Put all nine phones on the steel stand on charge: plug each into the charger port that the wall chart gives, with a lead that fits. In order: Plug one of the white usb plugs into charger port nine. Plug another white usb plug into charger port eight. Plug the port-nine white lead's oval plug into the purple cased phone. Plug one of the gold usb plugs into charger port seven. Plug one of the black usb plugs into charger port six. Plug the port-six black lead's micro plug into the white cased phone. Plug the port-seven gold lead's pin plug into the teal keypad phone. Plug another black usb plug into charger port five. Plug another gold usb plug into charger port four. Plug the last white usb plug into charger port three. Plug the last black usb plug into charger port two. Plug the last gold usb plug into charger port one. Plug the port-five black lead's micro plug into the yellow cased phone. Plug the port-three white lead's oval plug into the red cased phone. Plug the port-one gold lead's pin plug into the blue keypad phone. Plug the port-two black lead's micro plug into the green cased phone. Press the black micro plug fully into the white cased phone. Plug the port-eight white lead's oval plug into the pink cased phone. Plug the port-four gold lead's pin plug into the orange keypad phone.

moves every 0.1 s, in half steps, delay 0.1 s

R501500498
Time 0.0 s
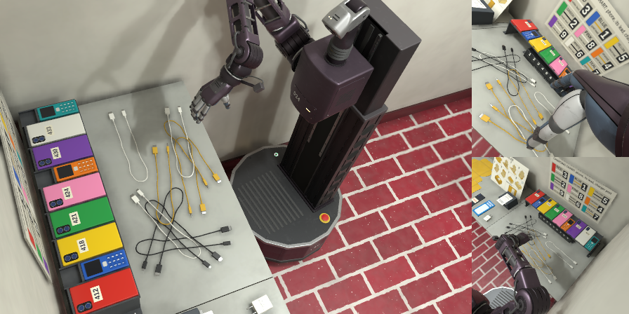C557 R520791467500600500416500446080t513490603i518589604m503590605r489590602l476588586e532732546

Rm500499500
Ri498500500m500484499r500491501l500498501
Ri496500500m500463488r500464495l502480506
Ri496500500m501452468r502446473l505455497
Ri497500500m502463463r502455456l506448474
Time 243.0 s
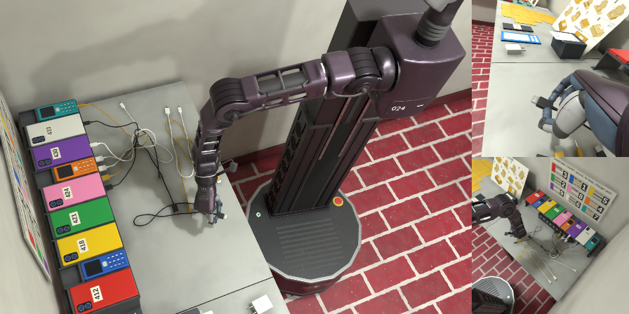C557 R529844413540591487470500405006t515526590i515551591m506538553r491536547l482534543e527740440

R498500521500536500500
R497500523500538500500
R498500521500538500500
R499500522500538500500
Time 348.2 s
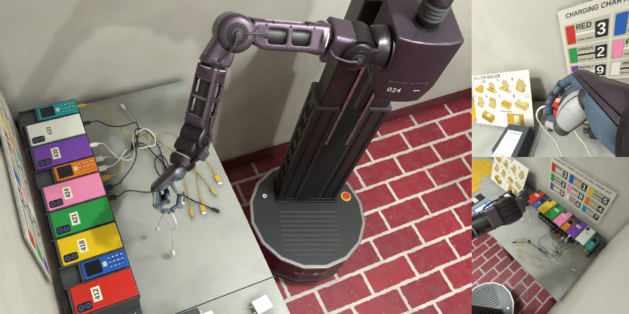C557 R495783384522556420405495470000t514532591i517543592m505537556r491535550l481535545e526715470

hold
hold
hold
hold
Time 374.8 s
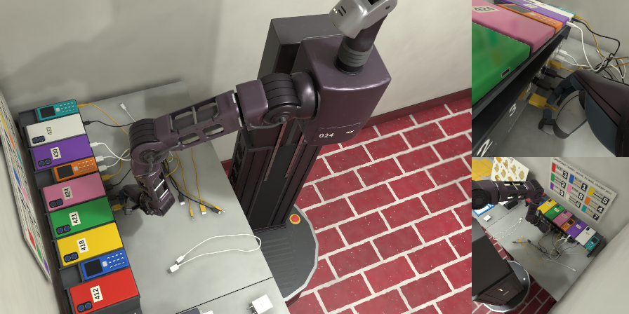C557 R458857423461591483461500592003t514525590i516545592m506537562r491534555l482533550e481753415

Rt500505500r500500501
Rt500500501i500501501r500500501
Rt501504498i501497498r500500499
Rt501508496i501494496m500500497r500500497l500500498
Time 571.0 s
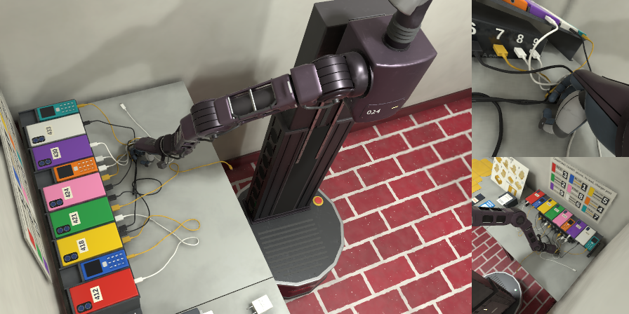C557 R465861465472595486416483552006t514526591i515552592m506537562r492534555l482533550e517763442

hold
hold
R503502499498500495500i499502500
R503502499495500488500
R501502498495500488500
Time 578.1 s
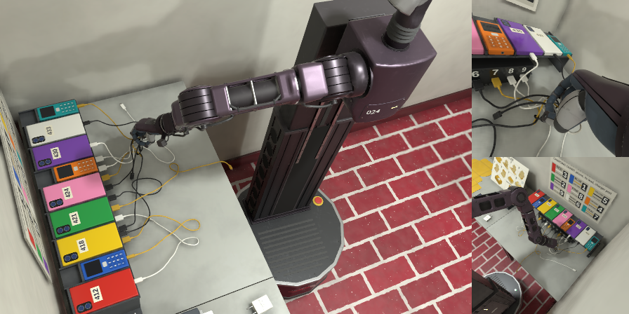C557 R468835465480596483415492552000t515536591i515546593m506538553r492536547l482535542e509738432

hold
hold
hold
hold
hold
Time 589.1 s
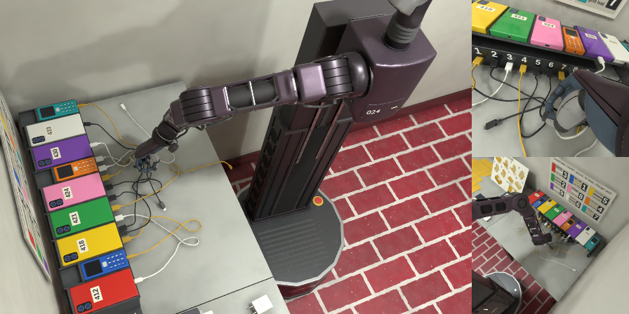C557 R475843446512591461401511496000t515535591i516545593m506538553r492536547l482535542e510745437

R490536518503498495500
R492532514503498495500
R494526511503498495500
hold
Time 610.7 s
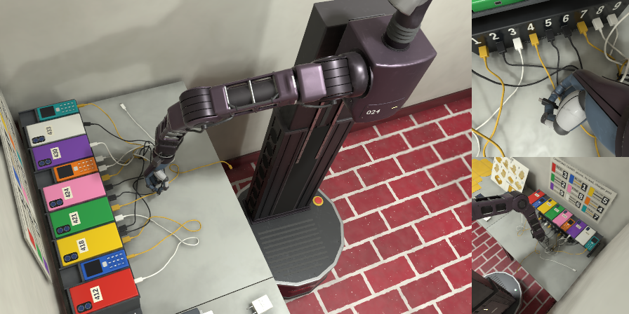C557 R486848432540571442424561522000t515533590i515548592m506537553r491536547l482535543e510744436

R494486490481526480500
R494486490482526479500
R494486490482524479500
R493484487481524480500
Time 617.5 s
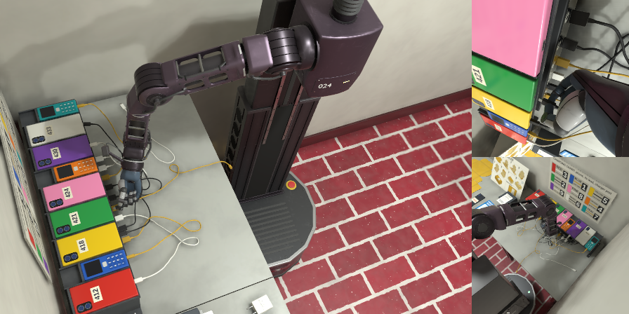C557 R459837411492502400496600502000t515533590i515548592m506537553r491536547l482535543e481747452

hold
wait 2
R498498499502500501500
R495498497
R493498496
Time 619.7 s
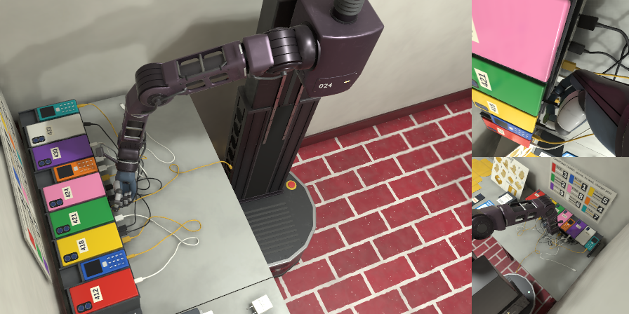C557 R456836410492504400498600504000t512534590i515548592m506537553r491536547l482535543e481747452

R495496493501500498500
R495494493
R493494492501500498500
R491494491502500496500t507522483i506477481
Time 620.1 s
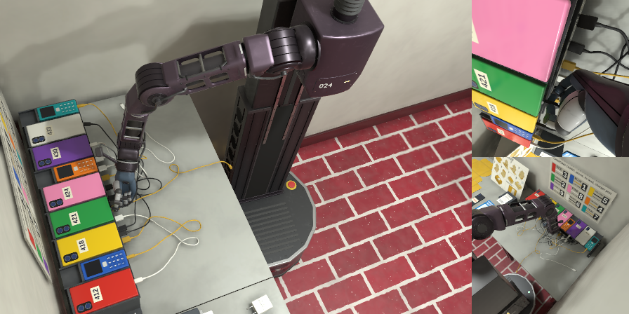C557 R456836409492505400499600505000t512534590i515548592m506537553r491536547l482535543e481747452

hold
R491496491
R493498492500500500500
hold
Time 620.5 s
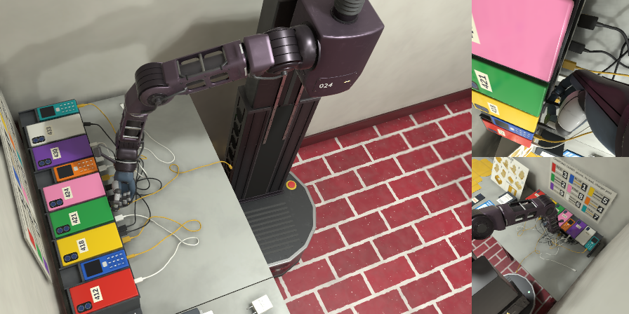C557 R455836409492506400501600506000t511534589i515549593m506537553r491536547l482535543e481746451

R495496493
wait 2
R497498496t507519486i505479483l500500501
R499498497500500500500t506510494i503487491m500499504r500500502
R501498498t504497500i500499498m499501506r500497505l501499504
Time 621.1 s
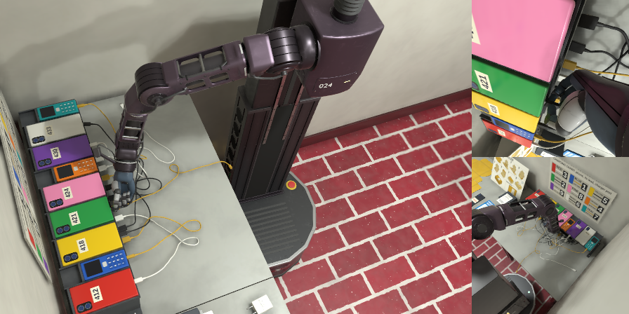C557 R455836409492506400502600506000t511534589i515549593m506537553r491536547l482535543e481746451

R504498500t504493501i500503499m499501507r500498507l501498506
R512500504502500505500t504492501i500504499m500501504l501498506
R521500507502498508500t502493501i500504500m500500502r500500504
R527500510502498508500t500497501m500500501l500500502
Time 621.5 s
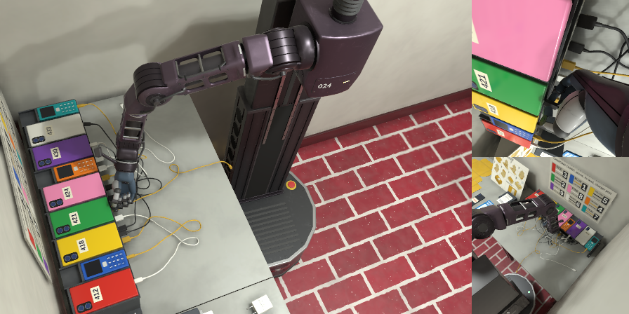C557 R456836409492506401500600506004t515528590i515552591m505538560r491534554l483533549e481746451

R527500510i499500500m500500501
R519500508t500501500i500499500m500499502
Rt500501500i500499500
hold
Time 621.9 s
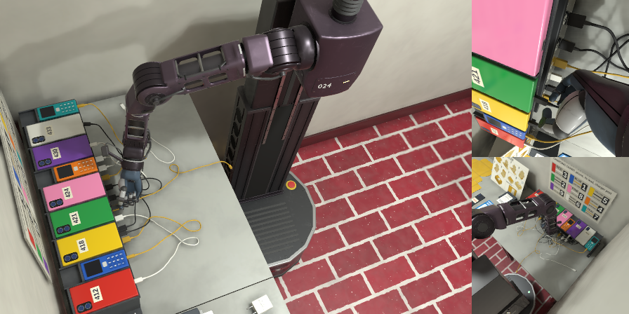C557 R460837411493507401497600507006t515526591i515552592m505537561r492534555l483533550e481745451

Rl499500501
hold
R506500501504500502500r500499500
R506500501512500504500
R507498499521500507500
R507498499528500511500l499501500
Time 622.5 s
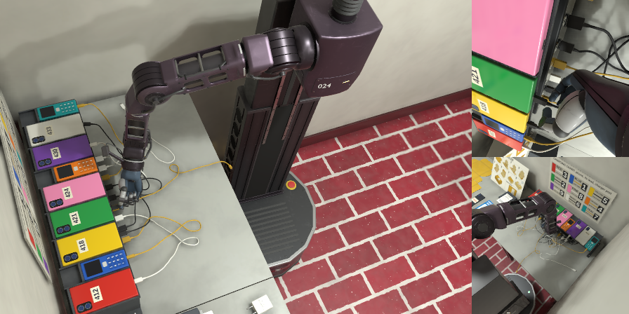C557 R460837411493512401495599512005t515527591i515552592m505537562r492533556l482533551e481744450

R507498499534500514500
R504498500535500515500
R504498500535500515500
R505498498535500515500r500501500
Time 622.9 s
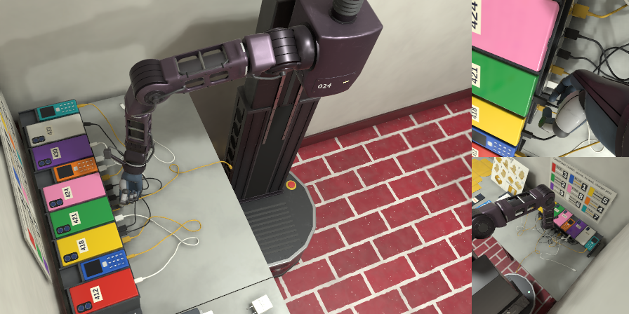C557 R460837411491533406486593534005t515527591i515552592m505537562r492533556l482533550e480736445

R507498499536500513500l500499500
R507498499538500514500
R505498498536500513500
R505498498534500514500l500500499
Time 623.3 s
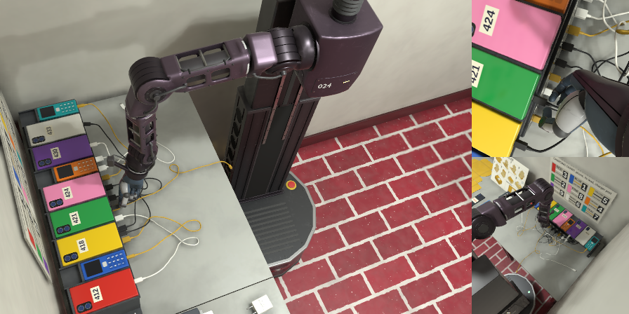C557 R460838412487555417477579556005t515527591i515552592m505537562r492534556l482533550e481730442

R505496498534498514500
R505498498535498512500
R507498499535500512500
R506500501536500513500
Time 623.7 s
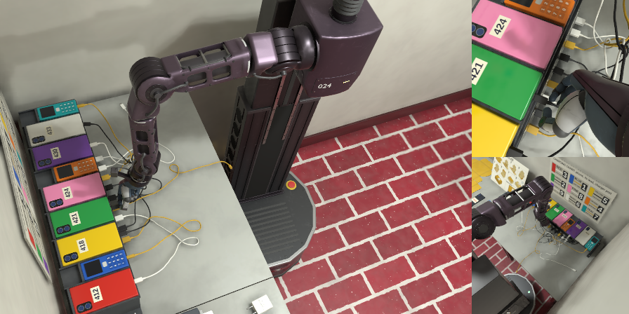C557 R460838412482571432469562572005t515527591i515552592m505537562r492534555l482533550e481729440

R506500501536500513500
R504498500537500516500
R504498500534500514500l499500500
R504498500528502511500
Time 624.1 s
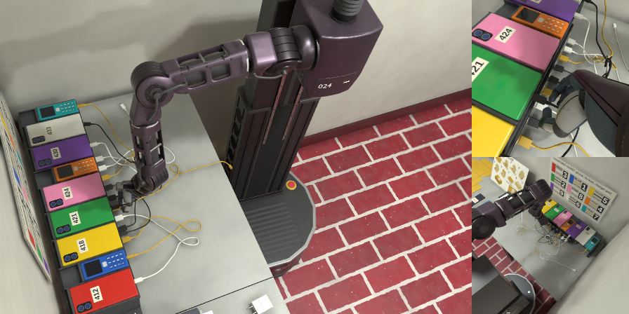C557 R460838412475584452463538585005t515527591i515552592m505537562r492534555l482533550e481733441

R504500500519502508500l500499501
R504500500509500505500
hold
hold
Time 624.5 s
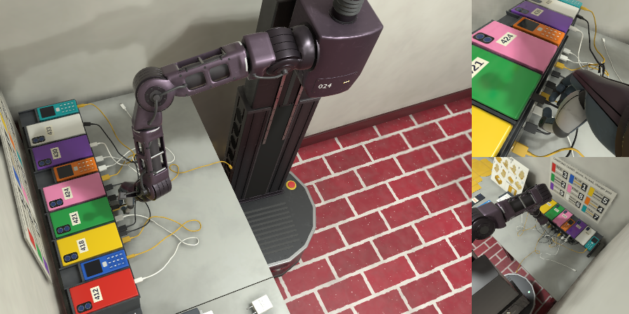C557 R460839413471588462462526589005t515527591i515552592m505537562r492534556l482532551e482738441

hold
Rl500501500
R502498501
R499500502
Rl500500499
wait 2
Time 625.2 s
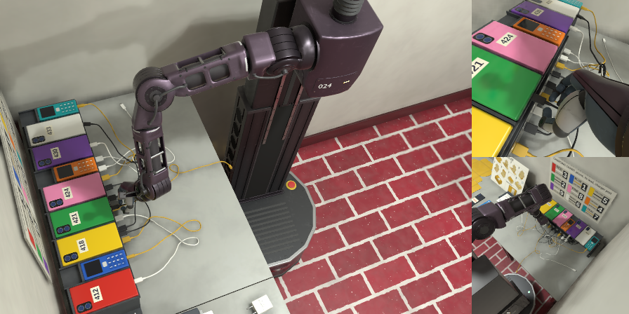C557 R460839413471587461462527589005t515527591i515552592m505537562r492534556l482533550e482738441

R502496501t499505500i500495500
R502496501502500501500
Rt500504500
Rt501503500i501495500
R500498500i501495500
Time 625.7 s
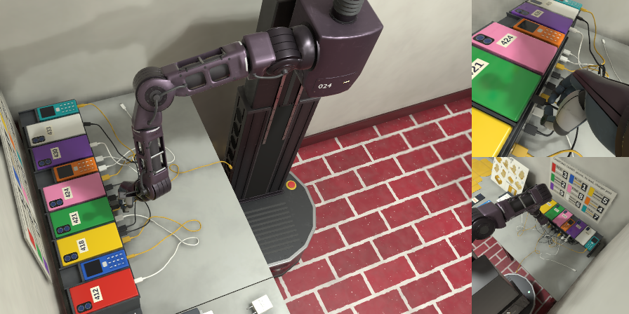C557 R460838413471588462462526589000t514531591i515548592m505537562r492534556l482533550e482738441

R496498498t500501500i501495500
R493498496t500502498i500497498
R494498494t501507496i501494496m500500498r500500498l500500499
R492498493t502510494i502491494m500500497l501500498
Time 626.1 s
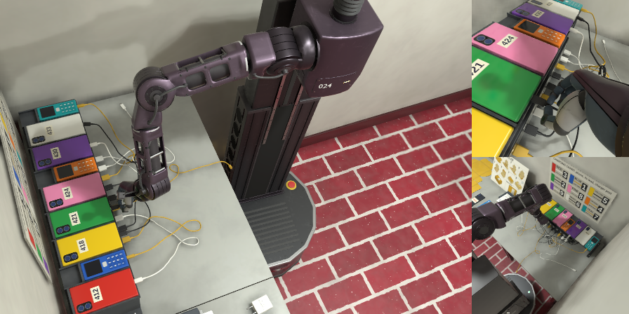C557 R459838413471588462462526589000t514531591i516545593m505537562r492534556l482533550e482738441

R492498493r500500497
R492498493t502509496m500500497l501500498
R492498493r500500498l500500498
R492498493m500500497r500500498
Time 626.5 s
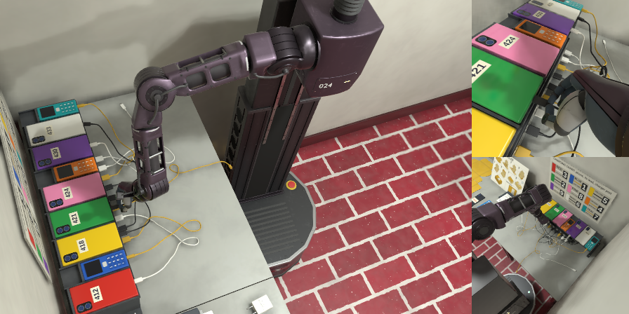C557 R459838413471588462462526589000t513533590i516545591m505537559r492534553l483533548e482738441

Rr500500498l500500498
hold
Rm500500498r500500498l500501498
hold
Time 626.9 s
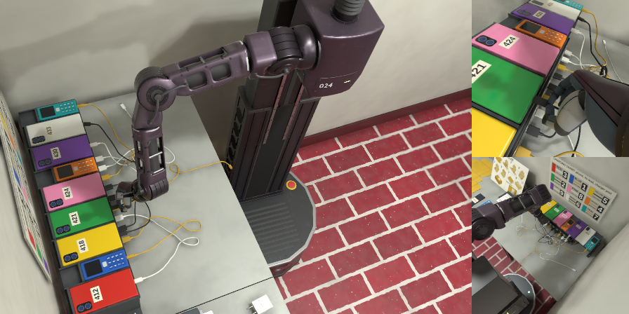C557 R458838413471588462463526589000t513533590i516545592m505537556r492534551l482533546e482738441

R492498493
Rm500501498r500501498l500501498
R496498495t502507497i501493496m500500499l500500499
R501498498t502502499i500499498m500500502r500500502l500500501
R504498502t502495500i500505500m500500504r500499506l500499503
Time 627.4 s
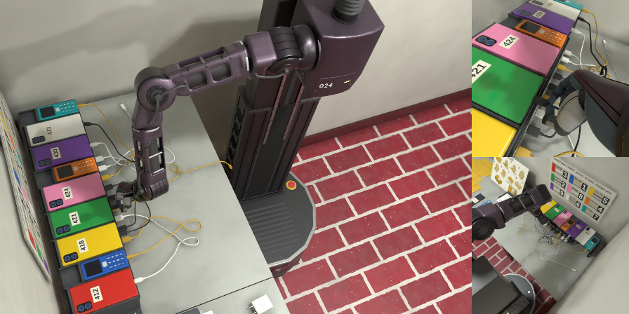C557 R459838413471588462462526589000t513533590i516545592m505537554r492535548l482534543e482738441

Rt501493501i499508500m500500507r500499505l500499506
Rt501493501i499508501
Rt501495501i499504500m500500505r500500502l501499505
R506496501t501498500
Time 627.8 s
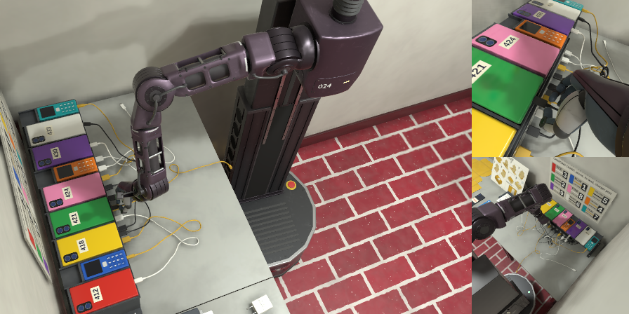C557 R458838413471588462462526589006t514526591i515553592m505537560r492534553l482533549e482737441

R510494503497502501500
R517488507494504499500t500501500r500500501l500500501
R526482512493504496500l500500499
R537474516490506497500
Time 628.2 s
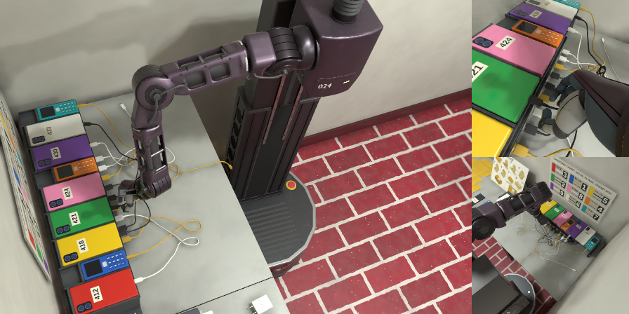C557 R461837414470587460464529589007t515525591i515553591m505537562r492534555l482532551e482735441

R548466524488510496500
R548462528488510496500
R539468528493506496500
R524478520496504498500
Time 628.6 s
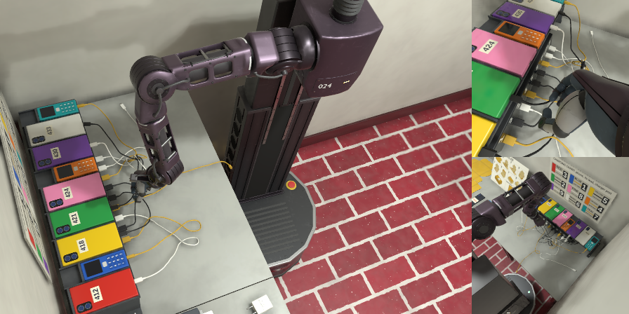C557 R469830418470584455470536588006t515526591i515553591m505537562r492534555l482532550e482725438

hold
hold
R502500501
hold
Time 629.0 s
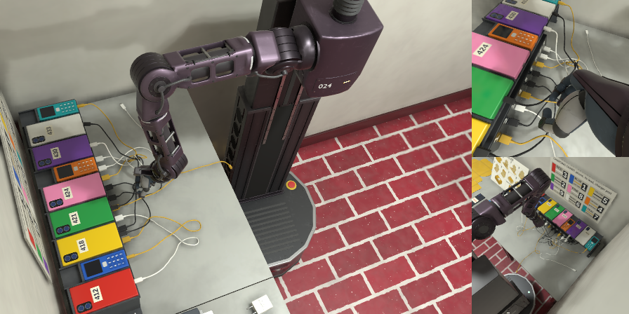C557 R471828420470584455471537588006t515526591i515553591m505537562r492534555l482532550e483721437

R502498505
R494496524504498500500
R483494548508498502500
R472492576513496505500
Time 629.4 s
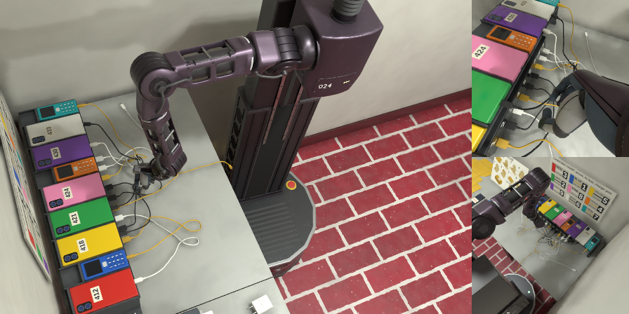C557 R470828424470585456470535589006t515526591i515553591m505537562r492534555l482532550e483720436

R466492593517496507500
R461492602517496507500
R459494601517496507500
R457496600519496508500
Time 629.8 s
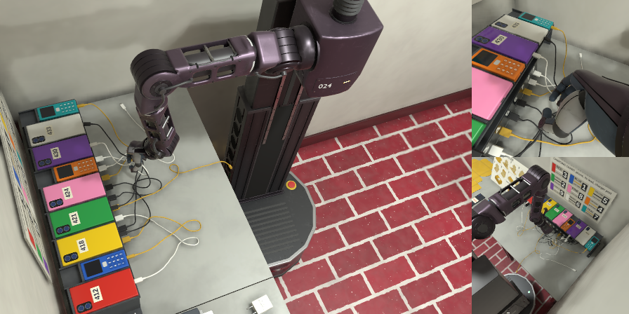C557 R462827443468588464466525591006t515526591i515553591m505537562r492534555l482532550e483718436

R456500599519496508500
R455502601519496506500
R454504598519496506500
R452506597519496508500
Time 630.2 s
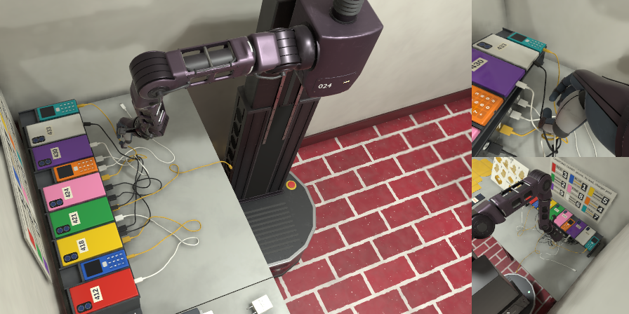C557 R452827463465590475463511592006t515526591i515553591m505537562r492534555l482532550e482721438

R452506592517496507500
R457506584511496506500
R462508570505498503500
R471506553
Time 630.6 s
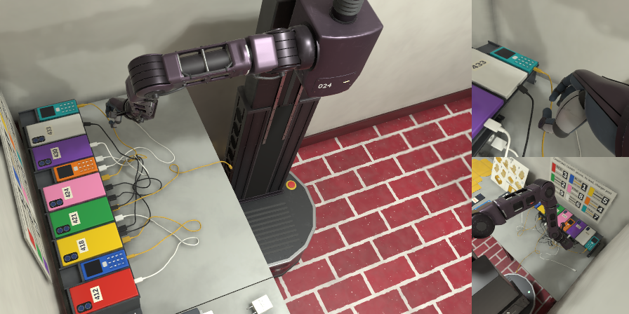C557 R442829482462591482460501592006t515526591i515553591m505537562r492534555l482532550e480729443

R480504537
R491500520
hold
hold
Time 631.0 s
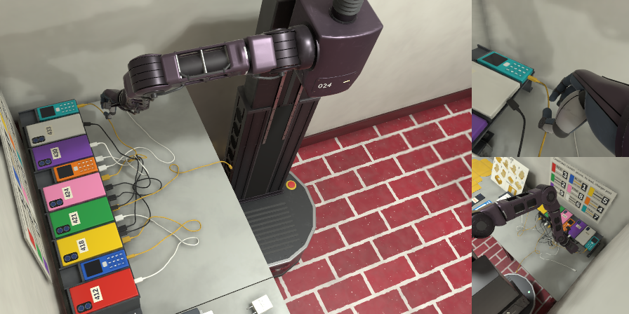C557 R438830489462591483460501592006t515526591i515553591m505537562r492534555l482532550e479733447

hold
hold
hold
R504498497
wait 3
R493502487500504500500
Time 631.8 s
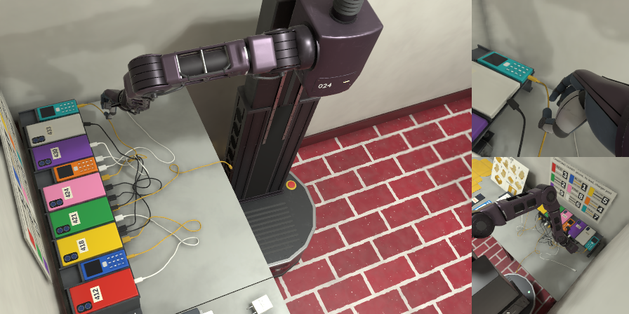C557 R439830489462591483460500592006t515526591i515553591m505537562r492534555l482532550e479732447

R483506477500510500500
R475516471502518501500
R471524470502522501500
R477528476500522500500
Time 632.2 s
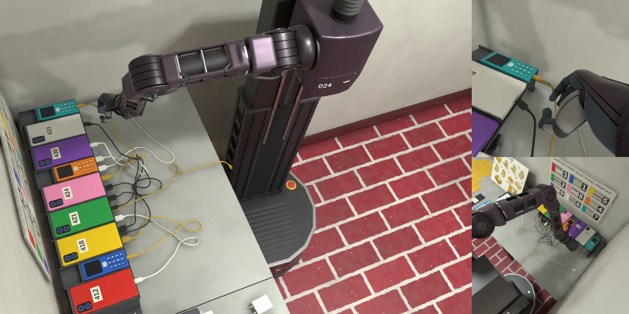C557 R435831485460591486466500594006t515526591i515553591m505537562r492534555l482532550e479733447

R485526485499520502500
R493522492500514500500
R497516496500506500500
R501510498
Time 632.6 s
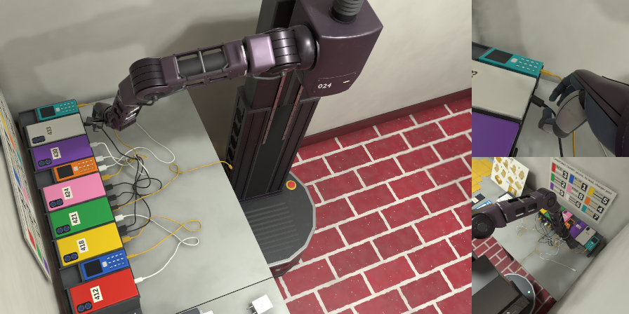C557 R431837482459591491480500598006t515526591i515553591m505537562r492534555l482532550e480738449

hold
hold
hold
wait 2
R502496501
